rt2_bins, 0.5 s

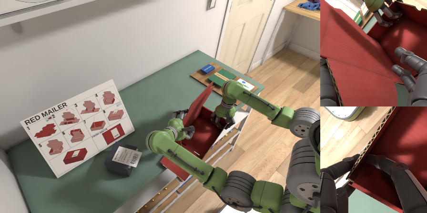R 464 -95 829, -2 2 -100, 67 74 0, 3, tips 18 -26 145, 18 -7 142, -18 25 145, -18 -14 143. L 529 110 954, 23 -86 -46, -64 23 -74, 73, tips 19 44 147, 18 -45 147, -18 -44 146, -18 44 146. Base. Camera 149 587 1703, 52 -44 -73, -64 -77 0

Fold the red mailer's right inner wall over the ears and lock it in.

0 128 128 128 128 128 129 254 128 128 128 128 131 130 126 124 127 128 129 127 138 44 127 151 62 74 124 128 128 128 128 129 128 128 128 128 128 128 128 128 128 128
